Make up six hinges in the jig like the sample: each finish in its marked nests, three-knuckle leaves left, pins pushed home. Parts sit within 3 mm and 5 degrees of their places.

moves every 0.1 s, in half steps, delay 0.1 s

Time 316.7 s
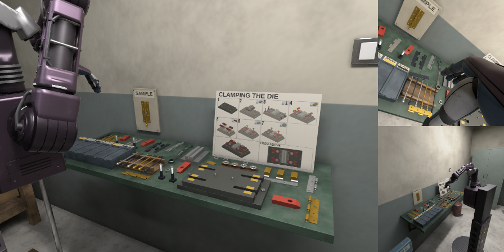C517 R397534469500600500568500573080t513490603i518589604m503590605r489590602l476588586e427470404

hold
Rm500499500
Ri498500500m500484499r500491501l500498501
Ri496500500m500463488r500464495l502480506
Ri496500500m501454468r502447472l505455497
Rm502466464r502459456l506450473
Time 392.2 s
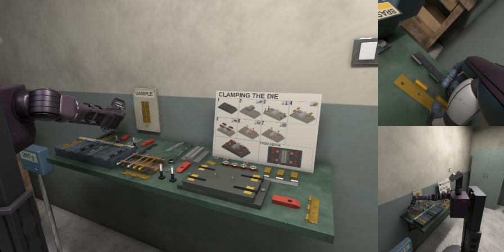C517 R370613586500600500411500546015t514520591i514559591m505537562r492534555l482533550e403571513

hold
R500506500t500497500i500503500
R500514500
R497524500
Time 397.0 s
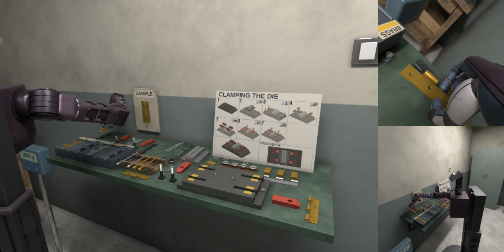C517 R373603580501600501411500546008t515524591i515552592m505538553r492535547l482535543e415566508

R535478385
R536490384
R534498380
R533500384
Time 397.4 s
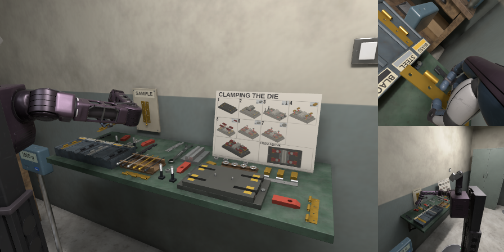C517 R380597559501600501411500546008t515524591i515552592m505538553r492535547l482535543e432563492

R532502388
R530504397
R525506414
R518508436
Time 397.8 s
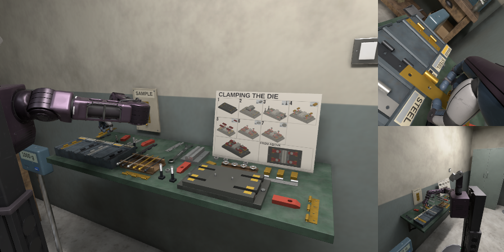C517 R386598538500600501411500546008t515524591i515552592m505538553r492535547l482535543e444557474

R512510457t499505498i502493496r499501500
R507512471
R502510486
R500504494
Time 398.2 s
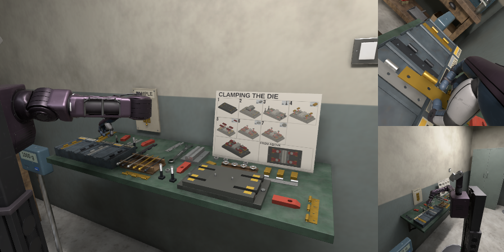C517 R389599528500600500411500546008t514524591i516552592m505538553r491536547l482535543e447550465

hold
hold
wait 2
R497500503
hold
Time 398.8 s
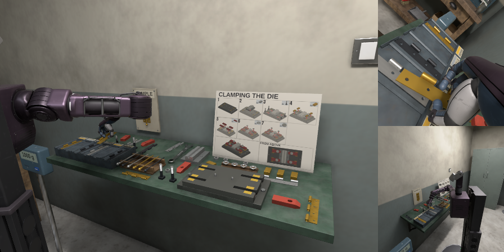C517 R390600527500600500411500546008t513523591i516552592m505538553r491536547l482535543e448549464

hold
Rt501506497i500494497
hold
hold
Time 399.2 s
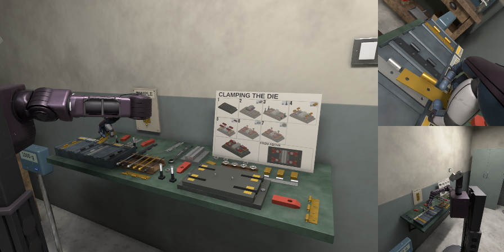C517 R390600528500600500411500546008t514523591i515552592m505538553r491536547l482535543e448550464

R499500499
Re500494497
Re499484501
Re499478501
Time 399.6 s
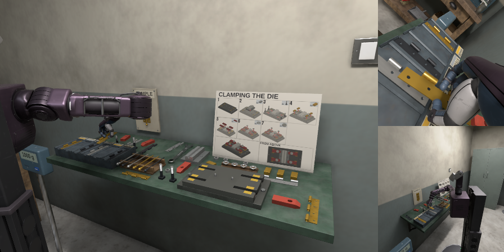C517 R390600527500600500411500546008t514523591i515552592m505538553r491536547l482535543e448549464

Re499474501
Re499474501
Re497476503
Re499480501
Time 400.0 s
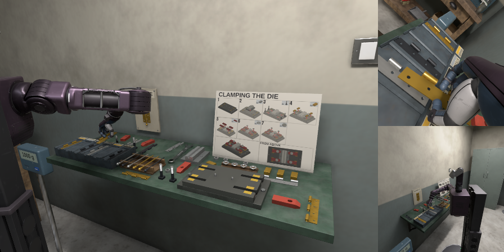C517 R390600527500600500411500546008t514523591i515552592m505538553r491536547l482535543e447545465

R497498500e499484501
hold
hold
hold
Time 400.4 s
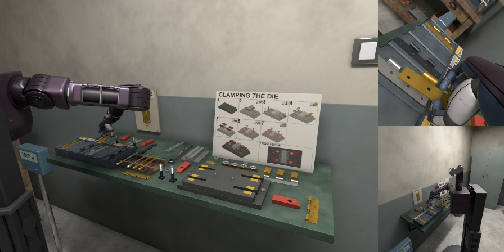C517 R390600528500600500411500546008t514523591i515552592m505538553r491536547l482535543e447542465

hold
R500498494
R501498487499500499500
R503500479496500499500
R506500473494502497500
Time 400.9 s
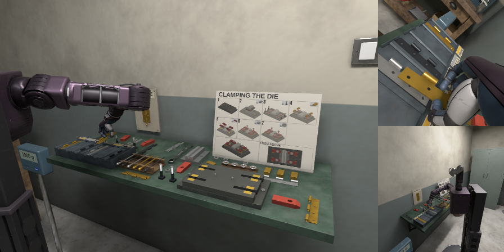C517 R390600527500600500411500546008t514523591i515552592m505538553r491536547l482535543e447541465

R508500464493502496500
R511498456491502495500
R516500444488502495500
R517504440487502493500
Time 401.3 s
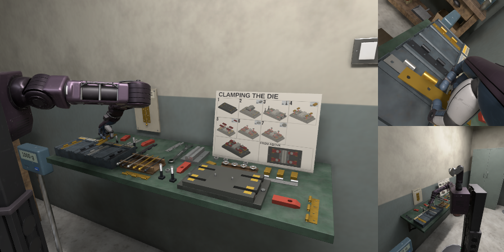C517 R392600520503600496412504547008t514523591i515552592m505538553r491536547l482535543e448537461

R515512446487502493500
R511518458488502495500
R506522476493502496500
R504522487494500497500
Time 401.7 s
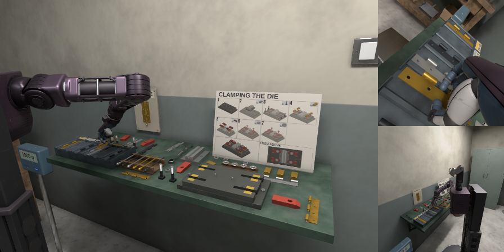C517 R395602510506599488413511547008t514523591i515552592m505538553r491536547l482535543e449531457

R498514496
hold
R497500500
hold
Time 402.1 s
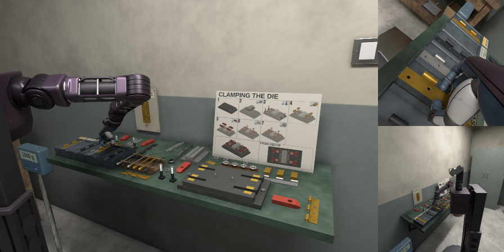C517 R396605508507599485413513547008t514523591i515552592m505538553r491536547l482535543e449532457

hold
R497504500497500500500
R496508502494500500500
R496514502493500502500
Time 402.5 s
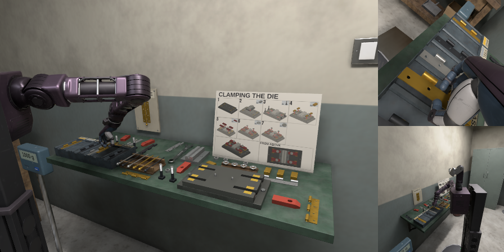C517 R396606508507598484413514547008t514523591i515552592m505538553r491536547l482535543e449532457

R496518502494500503500
R497520500496500502500
R497516500
R499512501
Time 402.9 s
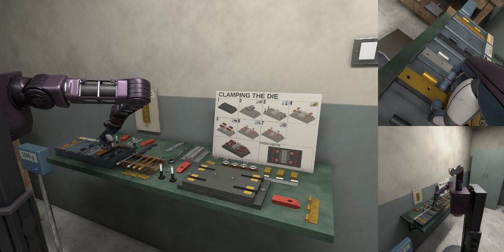C517 R396609508506598481413514546008t514523591i515552592m505538553r491536547l482535543e449535458

R499508501
R499506499
R499504499
hold
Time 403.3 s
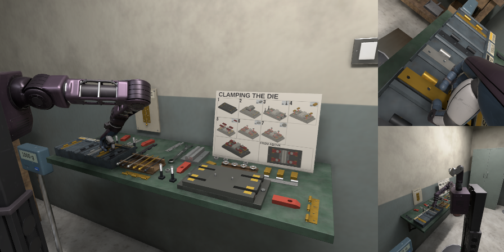C517 R396611508506598481413514546008t514523591i515552592m505538553r491536547l482535543e449537459

hold
hold
Rt500503499i500497499
Rt499500500i500499500
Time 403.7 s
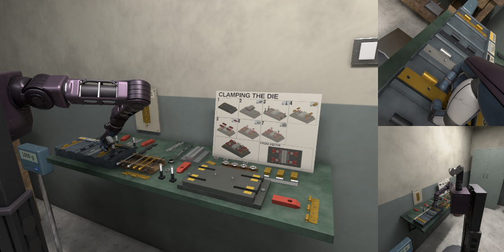C517 R396611508506598481413514546008t514523591i515552592m505538553r491536547l482535543e449537459

Rt500498500i500502500
Rt500495500i500505500
R497500500t500496500i499507500m500500501r500499501l500500501
Rt500498500m500499505r500499504l501498502
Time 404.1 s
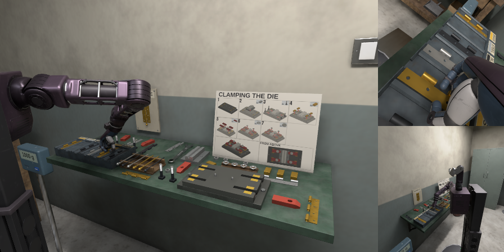C517 R396611508506598481413514546014t514520591i515555592m505538553r491536547l482535543e449537459

Rt500500499m500500505r500499503l500498504
Rm500500505
R497498500m500500503r500500502l500500502
R497492500m500499503l501500502
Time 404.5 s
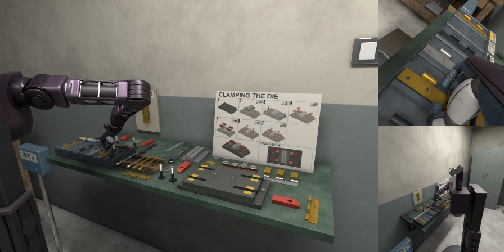C517 R396611508506598481413514546016t514519590i514559592m505537559r491535551l481533547e449537459

R499486501
R499482501t500501500m500500502r500500502
R502478507l500500502
R504474517501502501500r500500502
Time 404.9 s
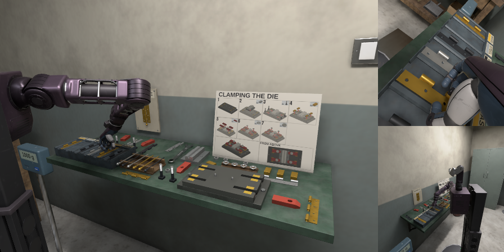C517 R396609508506598481413514546015t514520590i514559592m505536562r491535553l482533548e449536459

R509474535503502503500
R516476553504502501500
R523480573507502501500r500499501
R529486592510502501500
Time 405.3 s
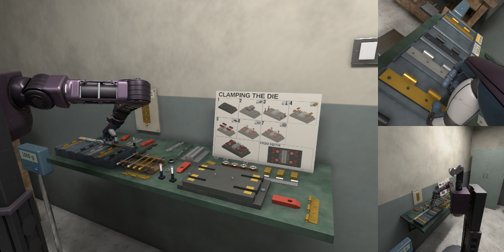C517 R398604516505598483413512548015t514520590i514559592m505537562r491535555l482533550e449536460

R533492603511504502500
R534496610511504502500
R536500612511504502500
R536504612511504502500
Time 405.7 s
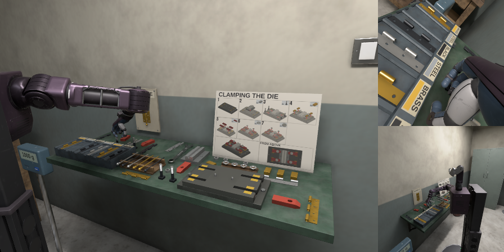C517 R405603536502599489414507550015t514520590i514559592m505537562r491534555l482533550e446545468

R534512605513504501500
R531522596513504501500
R525530577511502500500
R517536556508502500500
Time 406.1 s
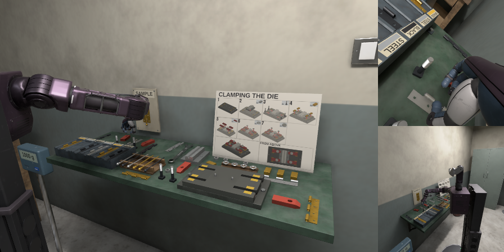C517 R411605555500600496415502552015t514520590i514559592m505537562r491534555l482533550e439554480

R510536534
R505534515504502498500
R502524504
hold
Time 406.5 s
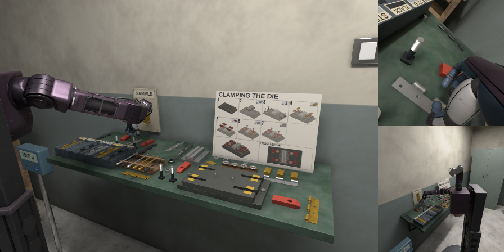C517 R413612562499600499415500553015t514520590i514559592m505537562r491534555l482533550e433559487

hold
R499498499
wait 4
R499496499
hold
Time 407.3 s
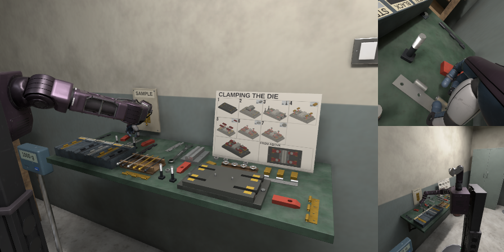C517 R413613562500600500415500553015t514520590i514559592m505537562r491534555l482533550e433559487

hold
hold
R499506499t500497500i500503499
R500516497
R500526497t500497500i500502500
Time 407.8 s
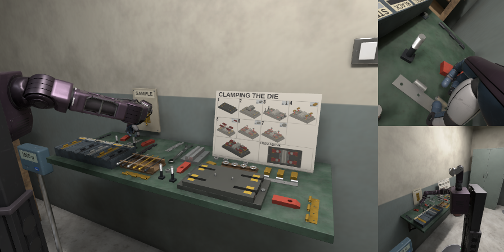C517 R413613562500600500415500553016t514520590i514560592m505537562r491534555l482533550e433559487

R499528499
R499528499
R499524499
R499518499
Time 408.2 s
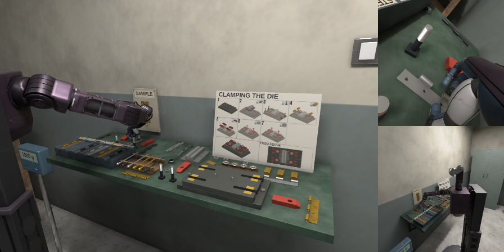C517 R413618562500600499415500553019t514517590i514562592m505537562r491534555l482533550e431562487

R497512500
R499510499
R499508499e499496501
hold
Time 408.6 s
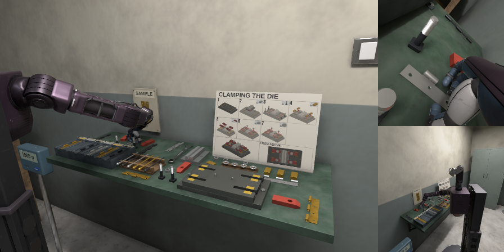C517 R413622562500600499415500553019t514517590i514562592m505537562r491534555l482533550e430563488

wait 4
R499502499
hold
Ri499500500
hold
hold
Rt500505500i500496501
hold
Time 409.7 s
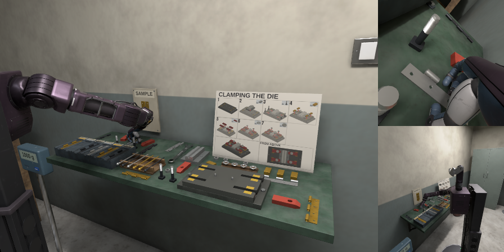C517 R413622562500600500415500553019t514517590i514562591m505537562r491534555l482533550e430562488

Ri501495500
Rt501502500i501495500
Ri501495500
Rt500498500i500496500
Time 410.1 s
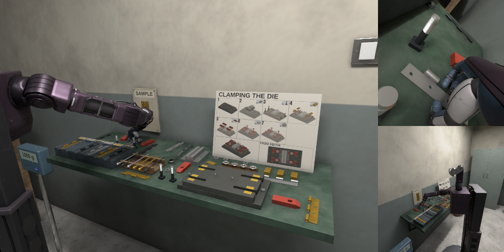C517 R413622562500600500415500553012t514522590i515557591m505537562r491534555l482533550e430562488

Rt499496500i500496501
Ri500496501
Rt500502500i500499500
Rt501506499i501498499m500500498r500500498l501500498
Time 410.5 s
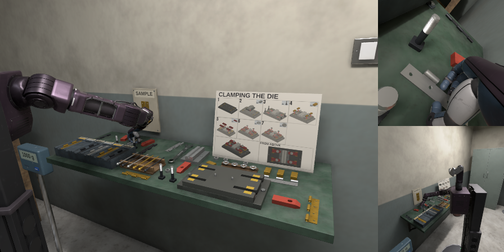C517 R413622562500600500415500553012t514519590i515552591m505537562r491534555l482533550e430562488

Rt501506499m500500497
Rt501505499i501496499r500500497l501500498
Rt500506498i500495498m500500497l500500498
Ri500494498r500500498
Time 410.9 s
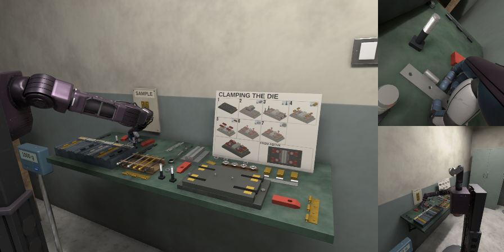C517 R414622562500600500415500553009t514523590i516552591m505537559r491534553l482533548e430562488

Rt501506498m500500497r500500498l501500498
R497502500r500500498
Rm500500497r500500498l500501498
hold
Rm500500498r500501498l500501498
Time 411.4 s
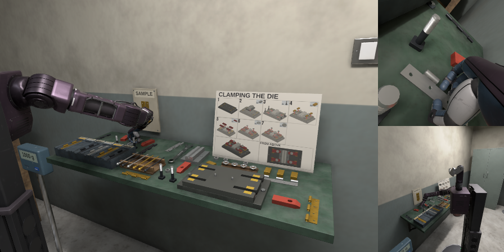C517 R414622562500600500415500553008t514523591i515552591m505537555r492533550l482533545e430562488

R497500500
R497498500
R497496500m500501499r500501499l500501499
R497492500
R497488500
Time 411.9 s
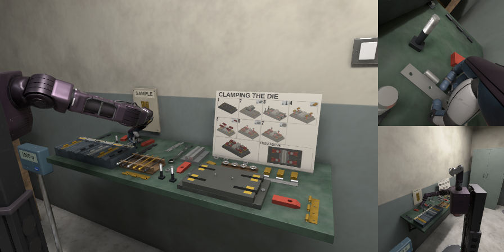C517 R413622562500600499415500553008t514523591i515552592m505537553r492535548l482535543e430562488

R499482499
R499476499t500506497r500501499
R499468499
R499458499
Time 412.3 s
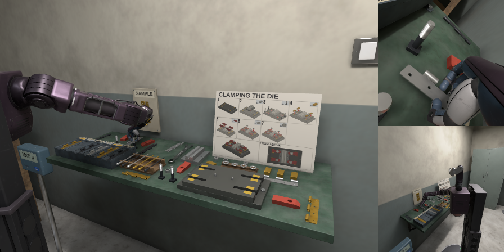C517 R413619562500600500415500553009t515524591i515552592m505538553r492536547l482535543e431561488

R497442497
R493428496
R471424484
R444432473
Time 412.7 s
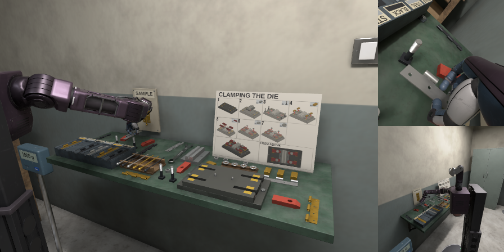C517 R413608562500600500415500553008t515524591i515552592m505538553r492536547l482535543e434557486

R413458458496498499500
R396482451494498497500
R389496447493496496500
R386500447491496498500
